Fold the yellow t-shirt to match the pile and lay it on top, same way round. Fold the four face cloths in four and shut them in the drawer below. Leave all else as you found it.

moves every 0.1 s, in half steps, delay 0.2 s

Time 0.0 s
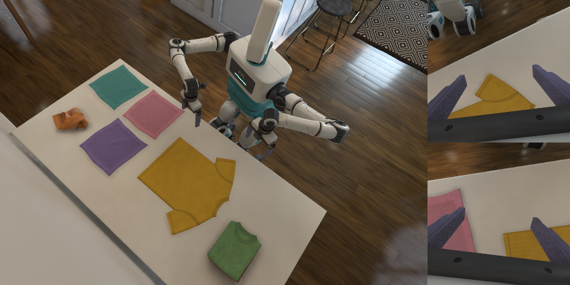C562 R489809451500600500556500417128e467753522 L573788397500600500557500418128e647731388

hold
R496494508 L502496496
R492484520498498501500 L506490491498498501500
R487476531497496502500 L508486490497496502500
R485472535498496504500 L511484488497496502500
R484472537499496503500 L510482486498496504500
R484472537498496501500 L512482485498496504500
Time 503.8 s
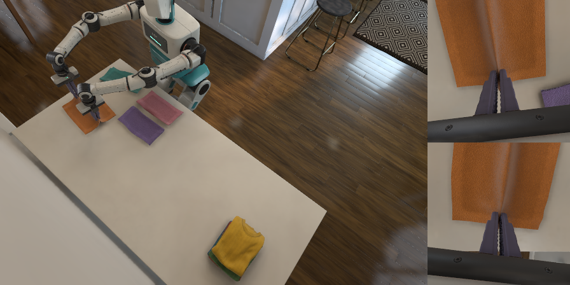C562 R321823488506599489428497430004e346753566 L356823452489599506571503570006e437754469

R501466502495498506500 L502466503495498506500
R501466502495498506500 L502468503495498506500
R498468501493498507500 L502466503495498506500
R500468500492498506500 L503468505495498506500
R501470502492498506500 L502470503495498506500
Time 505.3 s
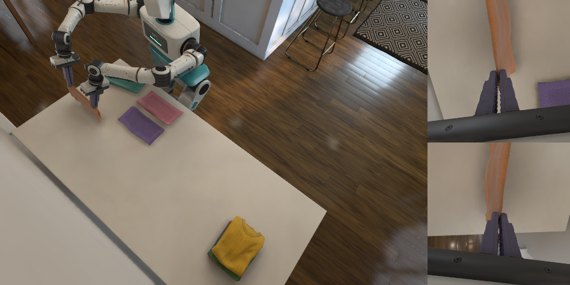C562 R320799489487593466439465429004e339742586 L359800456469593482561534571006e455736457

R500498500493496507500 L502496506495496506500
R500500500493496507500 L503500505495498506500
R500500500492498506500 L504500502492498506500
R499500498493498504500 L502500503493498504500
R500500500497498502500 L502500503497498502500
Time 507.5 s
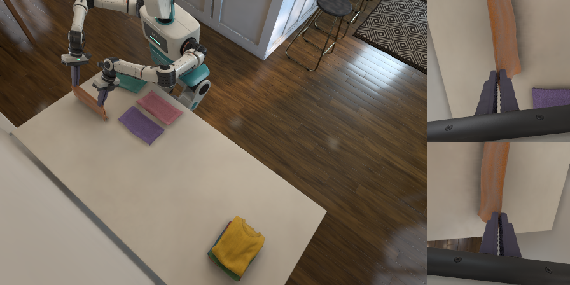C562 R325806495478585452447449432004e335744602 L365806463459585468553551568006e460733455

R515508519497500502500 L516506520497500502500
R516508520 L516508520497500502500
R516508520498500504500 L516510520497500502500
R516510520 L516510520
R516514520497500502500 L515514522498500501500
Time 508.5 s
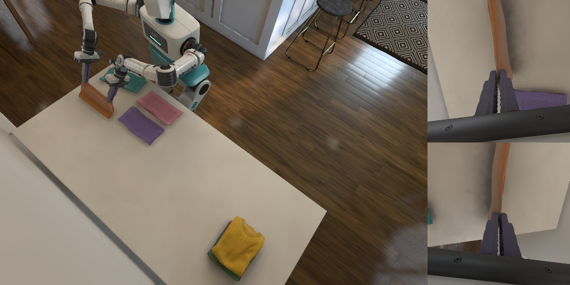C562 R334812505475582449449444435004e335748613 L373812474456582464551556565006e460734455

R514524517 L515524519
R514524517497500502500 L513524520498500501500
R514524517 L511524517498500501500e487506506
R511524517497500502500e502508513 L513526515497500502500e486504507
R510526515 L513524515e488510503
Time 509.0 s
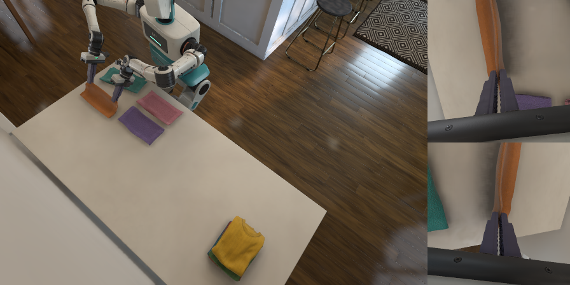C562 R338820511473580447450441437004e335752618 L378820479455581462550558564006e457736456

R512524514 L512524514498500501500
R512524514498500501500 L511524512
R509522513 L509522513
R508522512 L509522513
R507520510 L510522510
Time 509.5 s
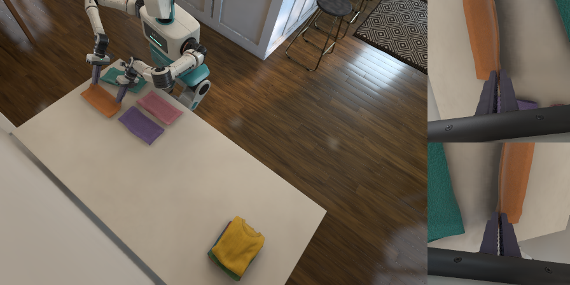C562 R341826514472579445450440438004e335755620 L381825483454579460549560563006e454740457

R508522512 L508522509
R510520510 L508520509
R504512507 L504512507
hold
hold
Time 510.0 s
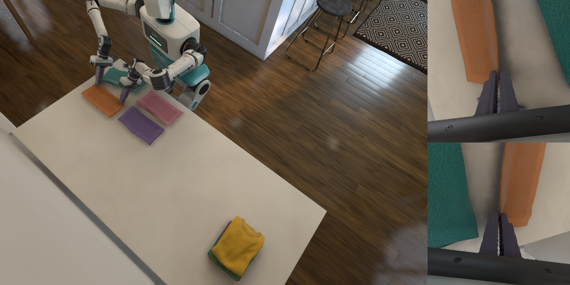C562 R343831517472579445451439438004e335758622 L383831486454579460549560563006e452743457

hold
hold
hold
R499500498
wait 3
R499500498500500500518 L500500500500500500516
R499498498502498499500 L500498500
R499496498 L499496498502500499500
R499498498502500499500 L499496498
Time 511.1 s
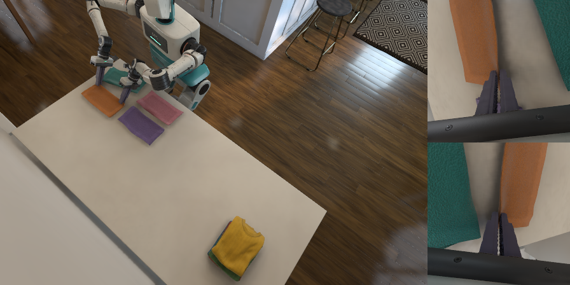C562 R343831517473579445451440437004e335758622 L383831486454579460549560563014e452743457

R500498500 L500496500
R501496502502500499500 L503496501502500499500
R505496504503500498500 L505496504503500498500
R507496507505500497500 L506496508503500498500
R510496510505500497500 L507496510505500497503
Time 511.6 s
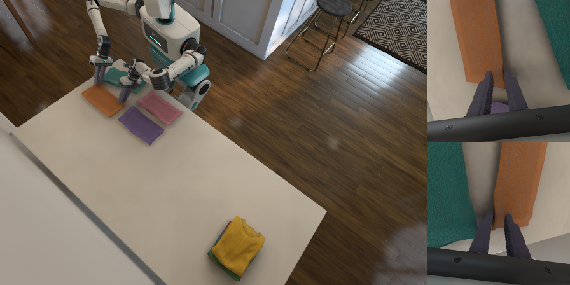C562 R343830517474581447450442436022e335757621 L383830486455581462550558564022e453742457

R509496513505500497500 L510496510505500497500
R509496513505500497500 L511496512505500497500
R509496513505500497500 L509496513505500497500
R510492510505500497500 L508494512505500497500
R508490509505500497513 L508490509504500495510
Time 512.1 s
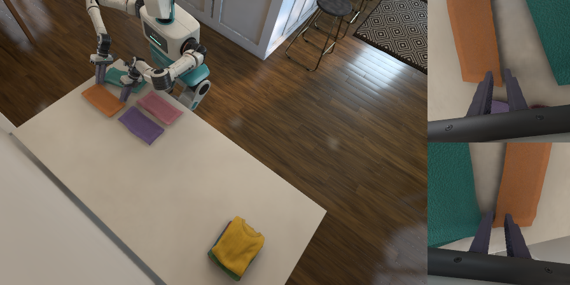C562 R345829520476584451448446434022e336755622 L385829489457583465552554566025e454741456

R507484507510500493500 L508486509509500492500e511484498
R506480508514500488500 L506480508514500488500e518480495
R502474503515500487500e499470484 L502474503517500489500e521482495
R500472500517500489514 L500472500517500489515
R497470495517500489500 L497470495515500487500
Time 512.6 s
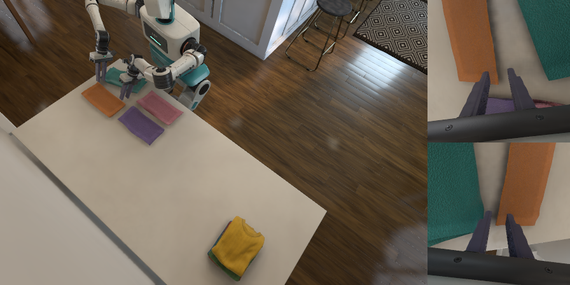C562 R347825523483589458445456429035e336750620 L387825491463589473555544571035e458737455

R492472491514500488500 L493470490514500488500
R489470488512500489500 L489470488513500491500
R490470485513500491500 L488470486513500491500
R489468483515500490500 L489470483514500488500
R487470485515500490500 L486470483514500488500
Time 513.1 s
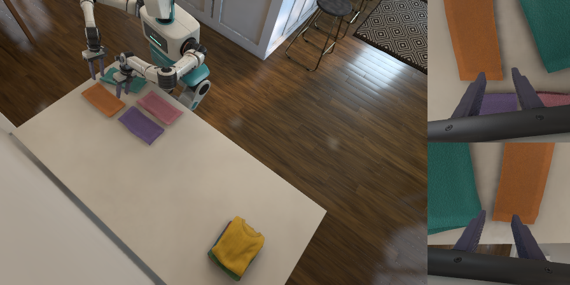C562 R345817520493595471441472424050e335745612 L386817489473595486559528576050e462736453

R486470483512500489500 L487470485512500489500
R486470483512500489500 L487470485513500491500
R487470485513500491500 L489470483513500491500
R490472485513500491500 L489472483512500489500
R493482490 L492482491
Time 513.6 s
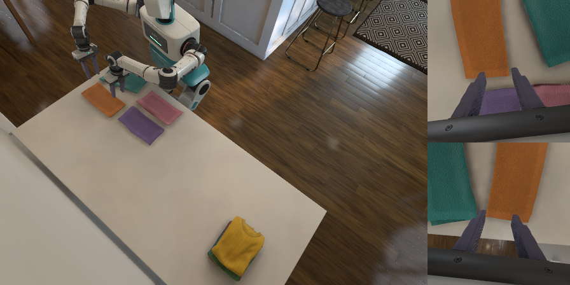C562 R342808516503599484439489422050e336741601 L382808485483599499561511578050e461736453

L497496499502500499500
L500500500
L502500499500500500500
hold
B499500501
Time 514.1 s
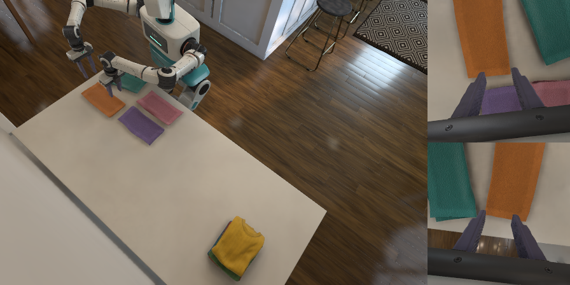C562 R341805514506599488439495421050e337740597 L381805483487599504562505578050e460736454

B490500509
L500500500 B475500523
R506498501500500500500 B462499535
R506496501 B458498539
B463499534
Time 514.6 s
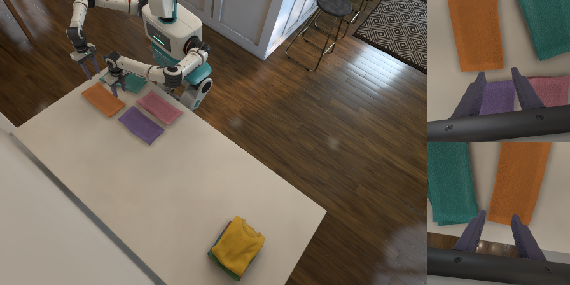C562 R351805513507599489444495418050e342740596 L393805485487599503557505582050e474736461

B477499522
B490500507
B492500500
R497502499 B481500499
B468500500
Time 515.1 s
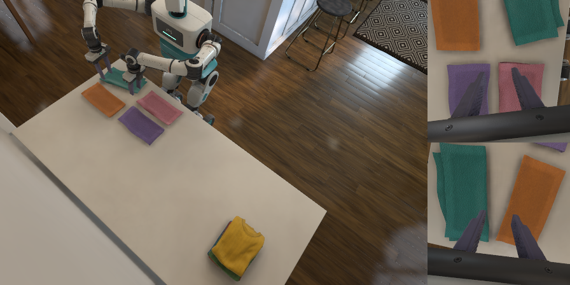C562 R364806515508599490450495414050e349740597 L408805490487599502551505586050e491736471

B456500500
B448500500
B442500500
B438500500
B436500501
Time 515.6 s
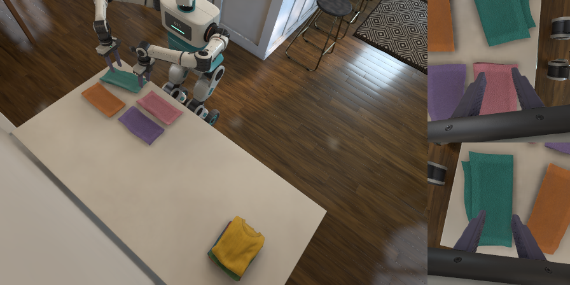C562 R379805534508599490450495414050e364740616 L423805509487599502551505586050e506736490

B437500501
B440500500
B445500500
B453500500
B462500500
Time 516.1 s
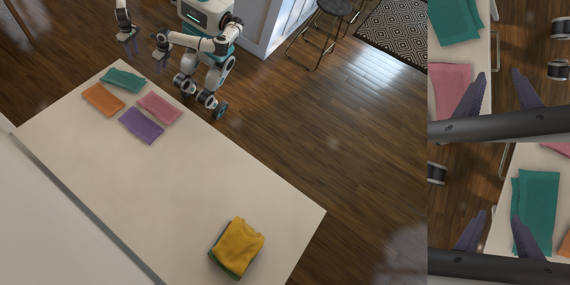C562 R402805563508599489450495414050e385740642 L446805537487599502551505586050e527736517

B472500500
B484500500
hold
hold
hold
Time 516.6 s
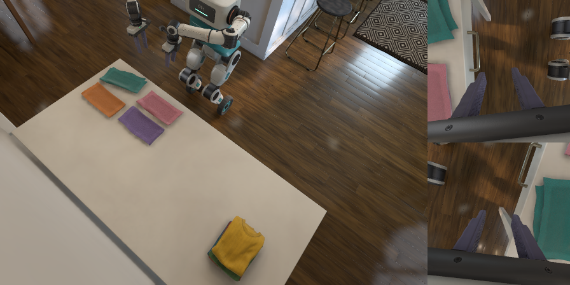C562 R409805571508599489450494414050e394740653 L453805545487599502551505586050e535736527

R501500502
hold
hold
R511510495496502501480 L513496494499514498503
R522518490491504504500 L527490489497530499500
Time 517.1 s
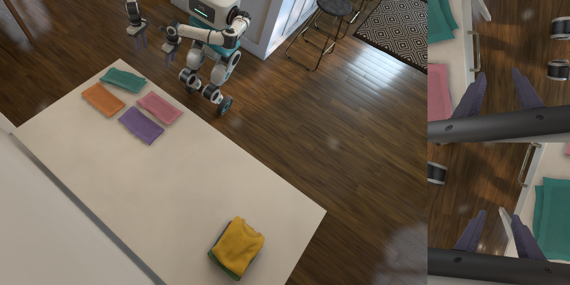C562 R409805571508599489450495414050e393740652 L453805545487599502551505586050e535736527

R525522490489504505500 L531486489497534499500
R525522490489504505500 L531486489499534498500
R524524489488506503500 L531488489498534497500
R524522489488506503500 L531490489498534497500
R525522490488504503500 L531488489497534499500
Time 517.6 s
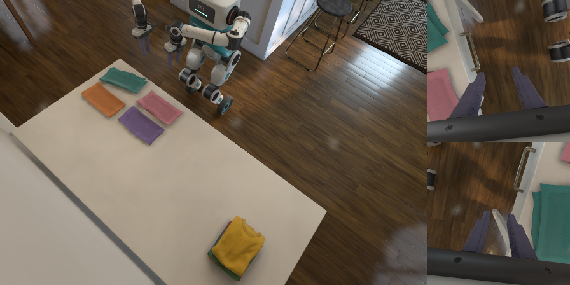C562 R416812568502598478446483418030e393742654 L462801542489599503577506564053e542737524

R525522490489504505500 L531488489496534498500
R524522489489506505500 L531488489498534497500
R525522488488504503500 L531488489498534497500
R527522489488504503500 L531488489496534498500
R525522490489504505500 L531488489496534498500
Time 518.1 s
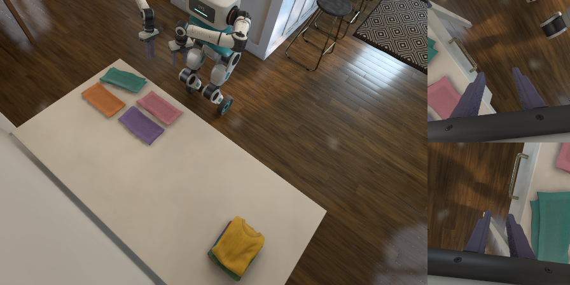C562 R423818565497595468443472423030e392744654 L470798539492600504593506535053e549737523

R524522489489504505500 L530488487499534498500
R523524487488506503500 L530488487499534498500
R520526484488506503500 L529490490498534497500e522494500
R516528482489504505500e506510477 L531490489498534497500
R514530478491502504500e504514478 L531488489496534498500
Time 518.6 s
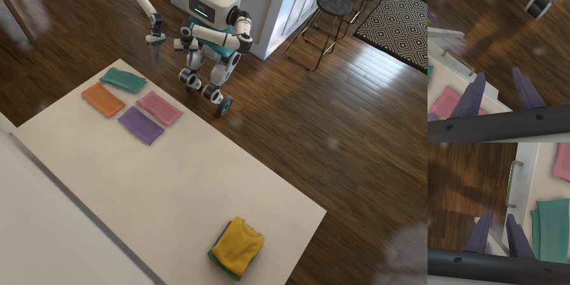C562 R429824561491590458441461429030e393747650 L478795535495600504600505502053e555737522

R513534472491498504500e506520474 L531486489496534498500
R506538469491498504500 L531488489498534497500
R504540466491498504500 L530490487498534497500
R504538463489500505500 L530488487499534498500
R504540463489500505500 L531488489497534499500
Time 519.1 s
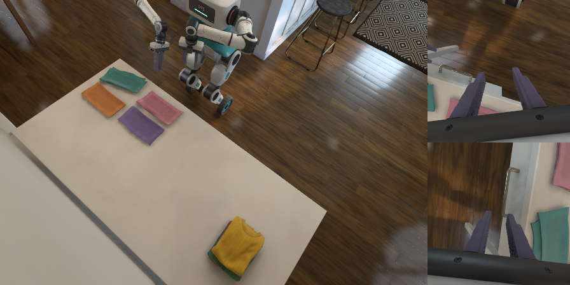C562 R431834553488586451443453432030e394753643 L486792532497600503596503473053e562737522

R502540464491498504500 L531488489496534498500
R501540463491498504500 L531488489498534497500
R503540462491498504500 L531488489498534497500
R502538467492498506500 L528490488498532497500
R501522480 L517494493499520498500
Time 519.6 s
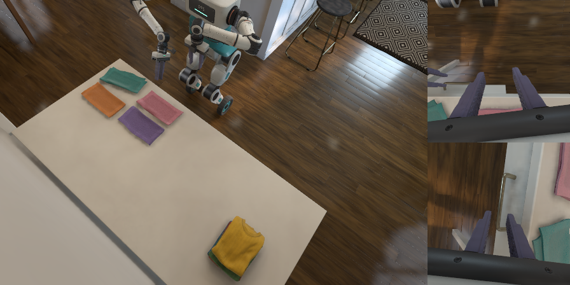C562 R432845543485581443446445436030e398763636 L495788529499600501582501443053e568738522

hold
hold
hold
R500500500499500498497
R499504498
